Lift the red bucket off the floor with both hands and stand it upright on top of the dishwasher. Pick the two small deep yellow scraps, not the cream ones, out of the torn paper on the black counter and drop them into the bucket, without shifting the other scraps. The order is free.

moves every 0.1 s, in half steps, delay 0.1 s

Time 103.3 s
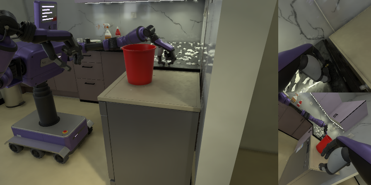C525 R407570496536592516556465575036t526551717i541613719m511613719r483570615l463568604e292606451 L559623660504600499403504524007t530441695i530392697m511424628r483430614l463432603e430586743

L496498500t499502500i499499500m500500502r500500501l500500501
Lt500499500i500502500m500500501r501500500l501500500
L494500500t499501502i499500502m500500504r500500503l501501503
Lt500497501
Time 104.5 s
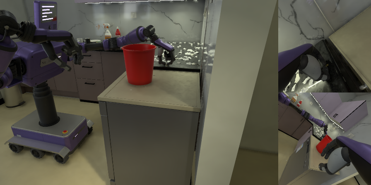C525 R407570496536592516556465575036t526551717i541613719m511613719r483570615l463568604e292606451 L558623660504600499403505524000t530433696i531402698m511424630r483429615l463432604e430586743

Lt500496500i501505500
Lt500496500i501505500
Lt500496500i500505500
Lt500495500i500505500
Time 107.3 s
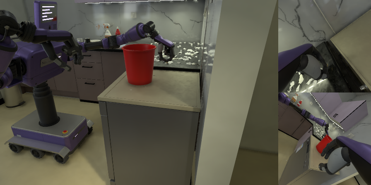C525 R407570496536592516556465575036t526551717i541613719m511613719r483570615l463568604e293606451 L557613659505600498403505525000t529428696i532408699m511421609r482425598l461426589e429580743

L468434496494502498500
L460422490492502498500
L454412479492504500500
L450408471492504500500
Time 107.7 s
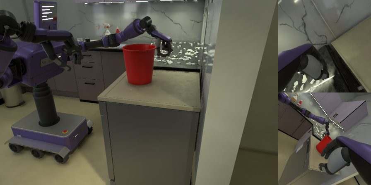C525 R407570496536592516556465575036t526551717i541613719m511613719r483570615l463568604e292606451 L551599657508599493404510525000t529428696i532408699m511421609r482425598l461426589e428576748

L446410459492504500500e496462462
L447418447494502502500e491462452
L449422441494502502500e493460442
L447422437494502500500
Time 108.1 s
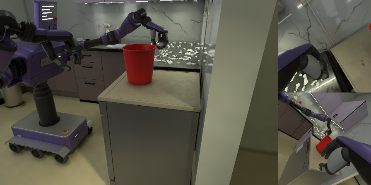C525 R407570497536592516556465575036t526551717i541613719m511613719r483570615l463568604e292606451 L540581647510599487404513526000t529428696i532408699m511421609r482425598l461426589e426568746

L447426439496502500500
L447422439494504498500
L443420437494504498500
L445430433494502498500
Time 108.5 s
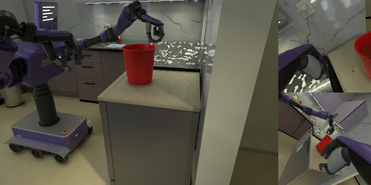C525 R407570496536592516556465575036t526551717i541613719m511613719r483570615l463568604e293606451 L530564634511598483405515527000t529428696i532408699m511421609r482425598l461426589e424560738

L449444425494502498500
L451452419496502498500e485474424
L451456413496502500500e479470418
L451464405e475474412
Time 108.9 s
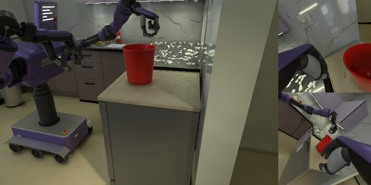C525 R407570497536592516556465575036t526551717i541613719m511613719r483570615l463568604e293606451 L519553617511597479405517528000t529428696i532408699m511421609r482425598l461426589e420552725

L455480401
L461494398
L463500398
L465504404e467496408
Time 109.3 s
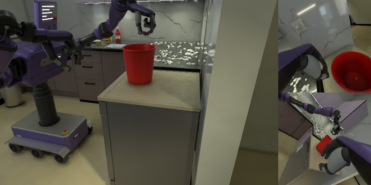C525 R407571496535592516556465575036t526551717i541613719m511613719r483570615l463568604e292606451 L511549595509597479405515528000t529428696i532408699m511421609r482425598l461426589e413547706

L467514412e469492426
L477526428e477496448
L487532446e486502466
L492528466e496510480
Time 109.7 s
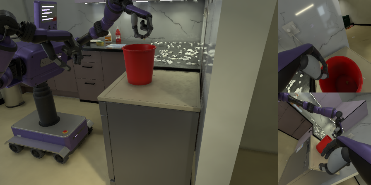C525 R407570496536592516556465575036t526551717i541613719m511613719r483570615l463568604e293606451 L505554576510597480405515528000t529428696i532408699m511421609r482425598l461426589e407542695

L494522480e500512486
L496512492
hold
L498498504
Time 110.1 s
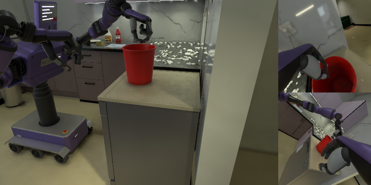C525 R407570496536592516556465575036t526551717i541613719m511613719r483570615l463568604e292606451 L505558572511597479405517528000t529428696i532408699m511421609r482425598l461426589e407542695

hold
hold
Lt502484493i503515492r500499500
Lt501491495i502508494m500501503r500501503l501501503
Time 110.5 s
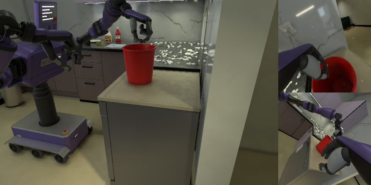C525 R407570496536592516556465575036t526551717i541613719m511613719r483570615l463568604e292606451 L505558572511597478405517528000t529428696i532408699m511421609r482425598l461426589e407542696

Lt500506500i499494498m500502512r500503511l502503508
Lt500515500i498485500m500504514r500503509l502506510
Lt500517501i498484501m499501514r500503512l501503510
Lt500511500i499490501m499499508r500501509l500501507
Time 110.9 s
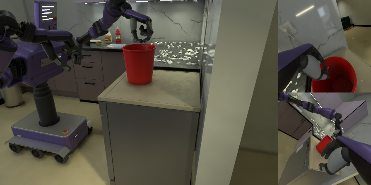C525 R407570496536592516556465575036t526551717i541613719m511613719r483570615l463568604e293606451 L505558572511597478405517528005t529441696i530394698m511425625r483429610l463432600e407542696

Lt500503499m500500504r500501505l501500503
Lm500500503r500500502l501500502
Li500501500
Lm500499501
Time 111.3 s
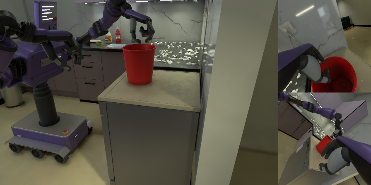C525 R407570496536592516556465575036t526551717i541613719m511613719r483570615l463568604e293606451 L505558572511597478405517528011t529445695i530391698m511425629r483430615l463432604e407542696

hold
hold
hold
hold
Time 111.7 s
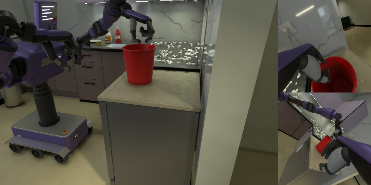C525 R407570496536592516556465575036t526551717i541613719m511613719r483570615l463568604e293606451 L505558572511597478405517528010t529444695i530391698m511424630r483430616l463432604e407542696

L494498502
hold
hold
hold
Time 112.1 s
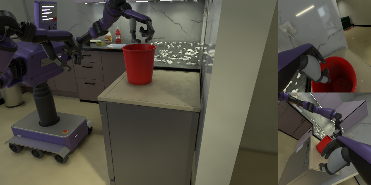C525 R407570496536592516556465575036t526551717i541613719m511613719r483570615l463568604e293606451 L505558572511597478405517528010t529444695i530391698m511424630r483430616l463432604e407542696

L490486512t500503500i499498499e494500488
L480472524t500504500i499496499e494486506
L469456542500500498500t500505500i499495500e502482524
L461454556e507484542
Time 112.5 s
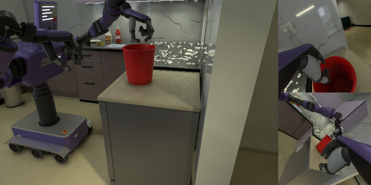C525 R407570496536592517556465575036t526551717i541613719m511613719r483570615l463568604e292606451 L502553577513597478406518527016t529448695i530387698m511424630r483430616l463432604e407537703

L453464569504502500500t500504500i500496500e513492562
L445478581506504500500i500498500e519498572
L441490585508504500500t499505500i499496500
L439496589510504502500t499505503i498494505
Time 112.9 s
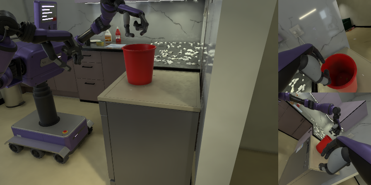C525 R407570496536592517556465575036t526551717i541613719m511613719r483570615l463568604e292606451 L492548590517596479407523528022t529452695i529384698m511424630r483430616l463432604e411533727

L439498587512504504500t498506504
L441498587512504504500t499502503i499497504e505502558
L441500587512504504500t497507509i499498505e501500560
L439500587512504504500t498504507i499498505e499502558
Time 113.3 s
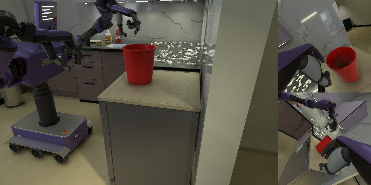C525 R407570496536592517556465575036t526551717i541613719m511613719r483570615l463568604e292606451 L480548609522596483408526530031t527458700i527377704m511424630r483430616l463432604e411532748

L441500585512504504500t498504506i499498504e497504552
L445500581514504504500t498500501
L451500571512502504500t499500500
L457498559510502504500t501501499
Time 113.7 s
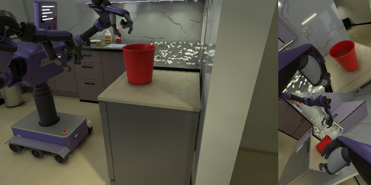C525 R407570496536592517556465575036t526551717i541613719m511613719r483570615l463568604e292606451 L467549627524596487410527533036t524462708i526375709m511424630r483430616l463432604e408532765

L465498546510502504500t502500499
L476498534
L486500518
hold
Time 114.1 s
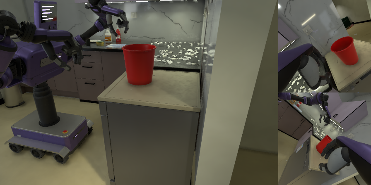C525 R407570496536592517556465575036t526551717i541613719m511613719r483570615l463568604e292606451 L461549637525596489410527535036t526461706i526375709m511424630r483430616l463432604e407532771

L498498500
hold
hold
hold
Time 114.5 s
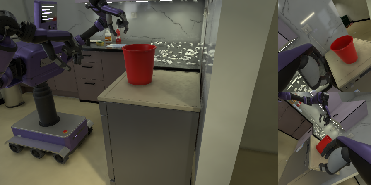C525 R407570496536592516556465575036t526551717i541613719m511613719r483570615l463568604e292606451 L461549637523597491410524535036t526461706i526375709m511424630r483430616l463432604e407532770

hold
hold
hold
hold
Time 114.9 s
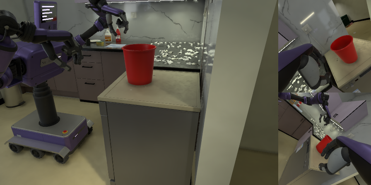C525 R407570496536592516556465575036t526551717i541613719m511613719r483570615l463568604e292606451 L461549637523597491410524535036t526461706i526375709m511424630r483430616l463432604e407532770

hold
hold
hold
hold
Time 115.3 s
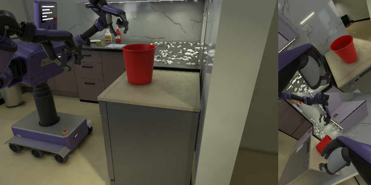C525 R407570496536592516556465575036t526551717i541613719m511613719r483570615l463568604e292606451 L461549637523597491410524535036t526461706i526375709m511424630r483430616l463432604e407532770

hold
hold
hold
hold
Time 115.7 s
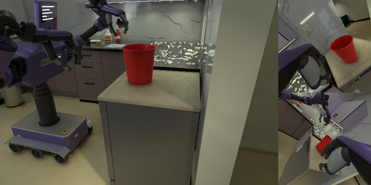C525 R407570496536592516556465575036t526551717i541613719m511613719r483570615l463568604e292606451 L461549637523597491410524535036t526461706i526375709m511424630r483430616l463432604e407532770

done
